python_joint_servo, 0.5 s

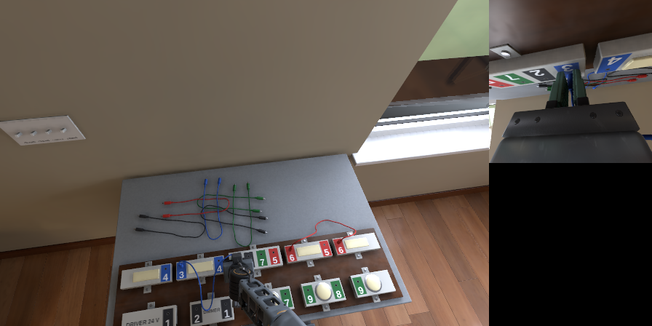R joints -28 1 141 -58 17 81, 403 128 44, 52 0 -85, 1 100 0, 12. Torso joints 404. Base. Camera 190 156 1003, 54 -11 -84, -16 -99 2
arm.servo_j([-0.485, 0.016, 2.468, -1.007, 0.294, 1.420])
arm.gripper.move(0.012)
torso.move(0.404)
base.move(0.000, 0.000, 0.000)

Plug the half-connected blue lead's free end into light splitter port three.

arm.servo_j([-0.501, -0.071, 2.460, -0.786, 0.370, 1.197])
arm.gripper.move(0.021)
